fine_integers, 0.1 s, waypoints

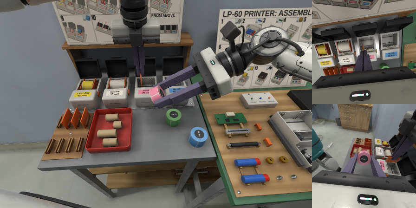R 419 66 149, -24 83 -50, 96 28 0, 49. L 553 161 120, 8 2 -100, 28 -96 0, 2. Base. Head 12 49. Camera 147 17 427, 65 14 -75, 21 -98 0
41933,6605,14862,-13213,-17492,-7559,4942,55348,16146,12036,-30966,-4369,-1317,174,0,0,0,2130,8480

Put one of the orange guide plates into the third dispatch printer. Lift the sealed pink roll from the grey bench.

41938,6528,14834,-13183,-17559,-7494,3968,55991,16207,11787,-30940,-4357,-1187,34,-1,-1,-3,2161,8466
